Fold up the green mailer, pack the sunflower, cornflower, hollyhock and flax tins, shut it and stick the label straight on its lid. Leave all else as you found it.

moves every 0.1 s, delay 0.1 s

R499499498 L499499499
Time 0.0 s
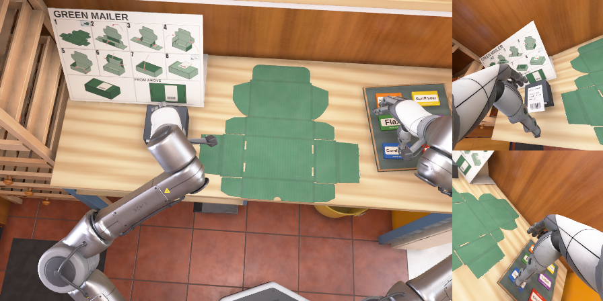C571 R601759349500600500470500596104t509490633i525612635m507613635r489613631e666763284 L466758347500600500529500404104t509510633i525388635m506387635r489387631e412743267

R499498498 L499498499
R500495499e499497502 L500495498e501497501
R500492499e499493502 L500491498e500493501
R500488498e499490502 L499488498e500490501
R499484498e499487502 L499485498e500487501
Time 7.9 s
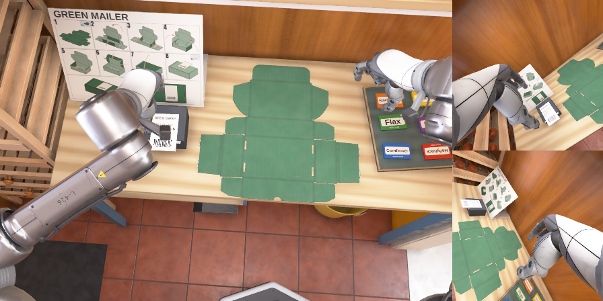C571 R572712352497600501444497583046t512508633i516593634m506547581r489544571e659703294 L460710343502600504479505402053t511497635i516403636m507453579r489456570e394684253

R459556502501489502500t500509500i500490499m500500499r500500499 L491556492501521498500
R460556502501489502500t500516497i501485497m500500497r500501497 L491556492502520498500
R461555501502488502500t500497498i500504499m500500501r500500501 L492555491502520499500
R461555501502488501500t499501498i500499499m500499500r500500501 L492555491502520499500
R461555502502489502500t498486500i499513499m500500503r500499503 L492555492502520499500
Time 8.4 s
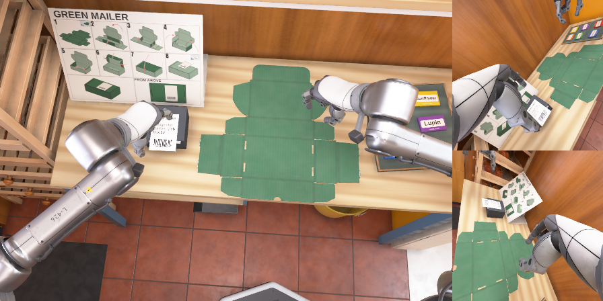C571 R550742353494600502428495569022t514524632i517578633m507547577r489544569e646726299 L456741339506600505444508418062t510503633i516395635m507453581r489456572e388701243

R461555503502489502500t499492500r500500501 L492554492502521499500
R461556502501489502500t499493499 L493554492502521499500
R461556502501489502500 L493554493502520499500
R464552502502489502500 L493551493502519499500
R478532501 L497531495501512500500
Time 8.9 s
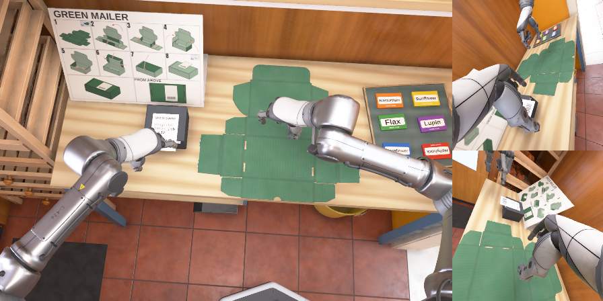C571 R528772355492600501415492552042t512511630i516591632m506547580r489543571e629743300 L452771336510599506417512445062t510503633i516395635m507453581r489456572e390714241

R494510500501498501500 L500509497
Le501497503
hold
hold
R500500500
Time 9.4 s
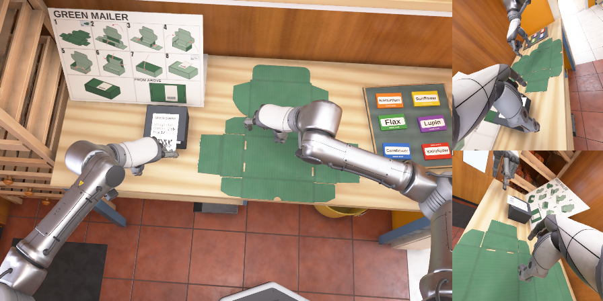C571 R523781356491600502412491546042t512511630i516591632m506547580r489543571e625746300 L451779334511599506412512454062t510503633i516395635m507453581r489456572e391717242

hold
B501500496
B505501484
B511501468
B517502453
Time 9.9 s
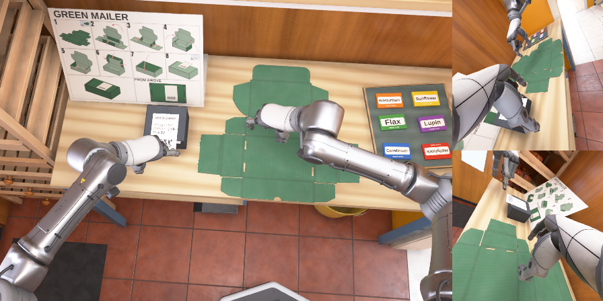C571 R525780356491600502413491548042t512511630i516591632m506547580r489543571e626747299 L453779336511599506411512456062t510503633i516395635m507453581r489456572e392717245

L501501502500500500500 B521502441
B523502434
B523502432
B522502435
B519502442
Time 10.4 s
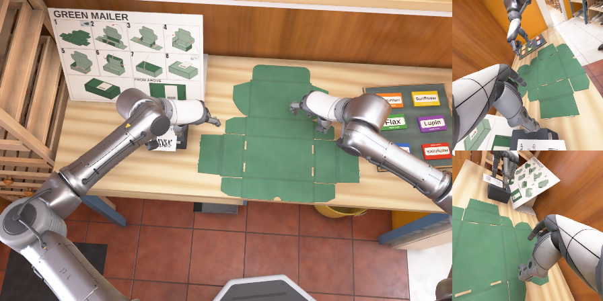C571 R557781366491600504425491566042t512511630i516591632m506547580r489543571e643747287 L482779362512599503404513476062t510503633i516395635m507453581r489456572e403718285

B515501455
B510501470
hold
hold
hold
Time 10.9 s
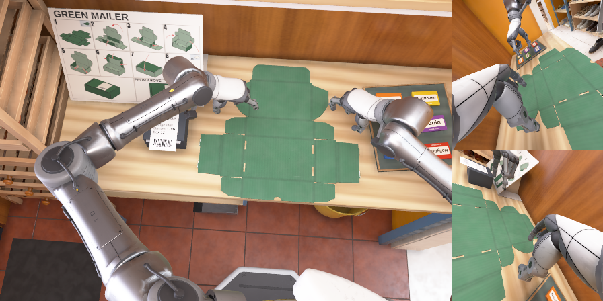C571 R579781367492600505435491576042t512511630i516591632m506547580r489543571e653747277 L505779374512599501401512490062t510503633i516395635m507453581r489456572e414717309

hold
hold
hold
hold
L500498498
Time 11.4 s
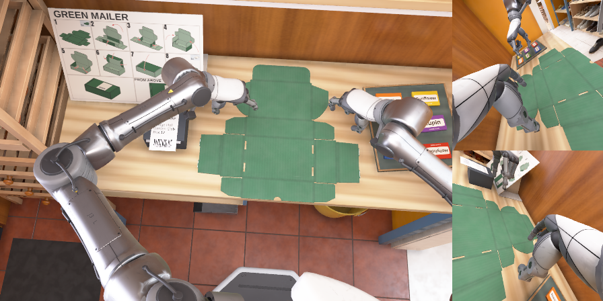C571 R579781367492600505435491576042t512511630i516591632m506547580r489543571e653747277 L504779374512599501401512490062t510503633i516395635m507453581r489456572e415718309

hold
hold
R501517502501500500500 L501518499
R502535505 L502536499
R502543506502501500500 L503544499
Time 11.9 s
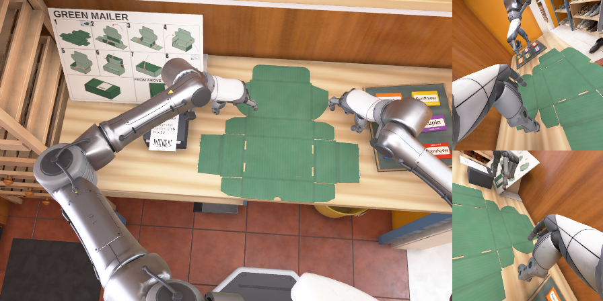C571 R579783368492599506435490575042t512511630i516591632m506547580r489543571e652748277 L504782373512599501401512490062t510503633i516395635m507453581r489456572e415719309

R503542506 L502542499
R502539504502500500500 L502538498500501501500
R502534502502500500500 L502533498
R501524501502501500500 L501525498e511512501
R500516500 L500516498e507507501
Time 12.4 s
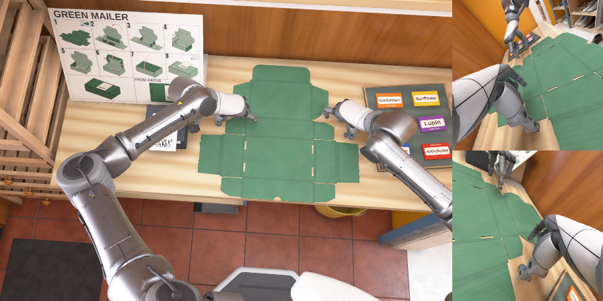C571 R580805371492599508435488575042t512511630i516591632m506547580r489543571e646756273 L505804374512599500401512491062t510503633i516395635m507453581r489456572e422731308

R500508499 L500506499e505504501
R500502498 L500501499e503502501
Le502501501
hold
R500502498t500499501 L501500499
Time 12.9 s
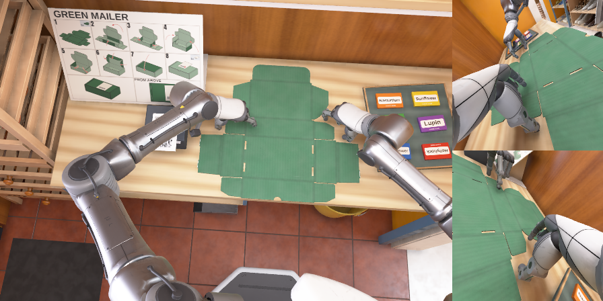C571 R580809371492599509436488576041t513511630i516591632m506547580r489543571e645757273 L505808373512599501401512491062t510503633i516395635m507453581r489456572e423733308

R503501494 L504500495
R507501490 L507500491t500499501
R508501487 L508500488500500499500
R508501486t499496501 L508500487
R508501486t499495501 L508500486t500497500
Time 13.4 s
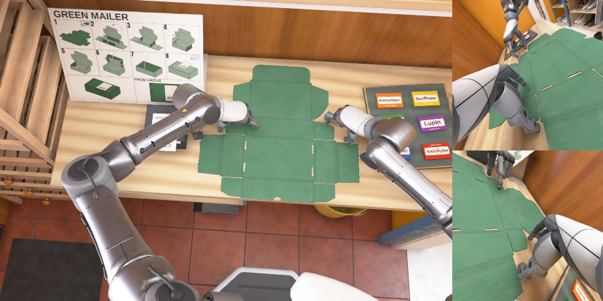C571 R582809368492599509436488576039t513514630i516591632m506547580r489543571e647757270 L507808371511599501401512491064t510504634i516395635m507453581r489456572e422733308

R507501487 L507500486
R507501487t499494500 L507500486t500497500
R508501486t499494500 L507500486t500497500
R507501486 L507500487
R506501487t499495500 L507500488
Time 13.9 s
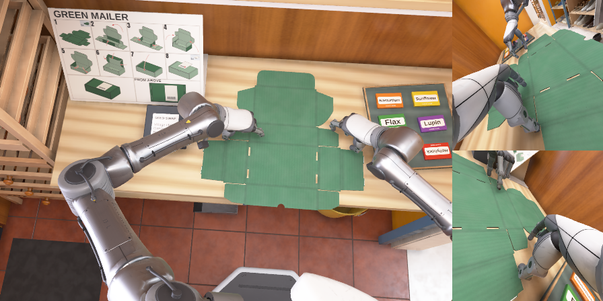C571 R585809362492599509436488576041t512511631i516591632m506547580r489543571e651757264 L511808364512599501401512491063t510503634i516395635m507453581r489456572e421734306

R504502491 L504500492
L501500496t500498501
hold
hold
R501493500t500501498i500499498 L499493500
